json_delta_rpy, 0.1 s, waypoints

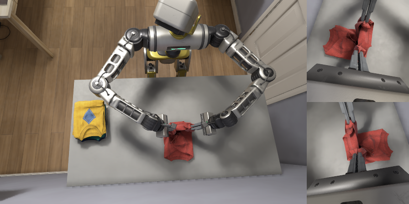R 496 -55 945, 8 57 -82, 100 -3 8, 3. L 500 71 946, 6 -57 -82, -100 2 -9, 4. Base. Camera 594 -195 1902, -26 6 -96, 8 100 4

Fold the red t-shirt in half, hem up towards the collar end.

{"right": {"position": {"x": 19.8, "y": -1.9, "z": -12.6}, "rotation": {"roll": -0.1, "pitch": -0.5, "yaw": -0.2}, "grip": 0.02}, "left": {"position": {"x": 19.9, "y": -2.0, "z": -13.1}, "rotation": {"roll": 0.2, "pitch": -0.5, "yaw": 0.1}, "grip": 0.02}, "base": {"forward": -0.1, "left": 0.0, "turn_left": 0.0}}
